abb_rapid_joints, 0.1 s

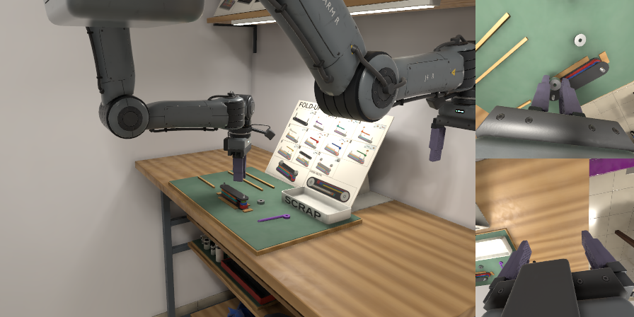R joints 39 -3 -5 61 2 -100 3, 636 -194 224, 0 0 -100, 0 -100 0, 94. L joints -2 3 1 94 39 -94 95, 405 318 82, -1 0 -100, -71 -70 0, 21. Torso joints 651. Base. Camera -161 -628 452, 49 83 -28, 86 -51 0
T_ROB_R: MoveAbsJ [38.9,-3.1,-4.6,61.1,2.5,-100.1,3.1], vmax, fine, tool0;
T_ROB_R: g_MoveTo 94.0;
T_ROB_L: MoveAbsJ [-1.5,2.6,1.0,94.1,38.7,-93.8,95.1], vmax, fine, tool0;
T_ROB_L: g_MoveTo 20.9;
Set_torso [650.6];
Set_base [0.0,0.0,0.0];

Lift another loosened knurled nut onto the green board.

T_ROB_L: MoveAbsJ [-1.0,0.8,3.3,92.9,28.0,-92.0,79.9], vmax, fine, tool0;
T_ROB_L: g_MoveTo 16.8;
Set_base [-0.1,0.1,0.0];
